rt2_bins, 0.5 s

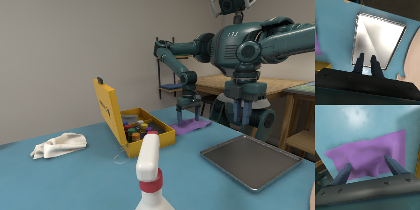R 362 49 26, 0 1 -100, 100 7 0, 94. L 350 325 127, 0 1 -100, -5 100 1, 20. Base. Camera 792 669 338, -38 -88 -29, -91 41 -6

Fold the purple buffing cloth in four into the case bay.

0 128 128 119 128 128 128 36 128 128 128 128 128 128 209 128 128 128
